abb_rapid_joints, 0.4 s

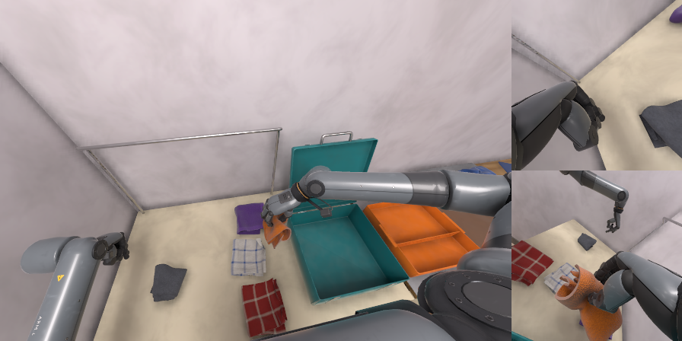R joints 47 82 -69 130 104 -37 -46, 412 -134 205, 0 8 -100, 3 100 8, 16, tips 17 32 123, 25 64 125, 6 65 125, -14 59 121. L joints -18 26 7 122 27 -79 4, 407 393 142, -20 0 -98, -98 -1 20, 0, tips 23 -44 81, 24 -48 124, 6 -44 75, -13 -40 67. Torso joints 800. Base. Head -10 45. Camera 130 -14 757, 70 -12 -71, -17 -98 0
T_ROB_R: MoveAbsJ [47.5,81.8,-69.2,129.6,103.9,-37.4,-46.4], vmax, fine, tool0;
T_ROB_R: g_MoveTo 15.6;
T_ROB_R: Set_thumb [16.7,32.0,123.2];
T_ROB_R: Set_index [25.0,63.6,124.8];
T_ROB_R: Set_middle [5.6,64.6,124.8];
T_ROB_R: Set_ring [-13.6,59.0,121.5];
T_ROB_L: MoveAbsJ [-18.0,26.4,7.1,122.2,27.3,-79.4,3.9], vmax, fine, tool0;
T_ROB_L: g_MoveTo 0.0;
T_ROB_L: Set_thumb [23.4,-43.9,80.7];
T_ROB_L: Set_index [23.6,-48.1,124.2];
T_ROB_L: Set_middle [5.6,-44.0,75.1];
T_ROB_L: Set_ring [-13.1,-40.2,67.2];
Set_torso [799.7];
Set_base [0.0,0.0,0.0];
Set_head [-9.9,45.1];

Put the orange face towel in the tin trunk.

T_ROB_R: MoveAbsJ [41.7,90.7,-64.2,128.4,118.3,-39.4,-63.1], vmax, fine, tool0;
T_ROB_R: g_MoveTo 0.8;
T_ROB_R: Set_thumb [18.9,49.4,117.7];
T_ROB_R: Set_index [24.0,52.0,120.8];
T_ROB_R: Set_middle [5.6,57.9,122.1];
T_ROB_R: Set_ring [-13.7,57.3,120.9];
T_ROB_L: MoveAbsJ [-18.0,26.4,7.1,122.2,27.2,-79.4,3.9], vmax, fine, tool0;
T_ROB_L: Set_thumb [23.4,-44.1,80.8];
T_ROB_L: Set_index [23.5,-48.0,124.7];
T_ROB_L: Set_middle [5.6,-44.0,75.0];
T_ROB_L: Set_ring [-12.6,-40.6,67.2];
Set_base [-0.1,0.0,0.0];
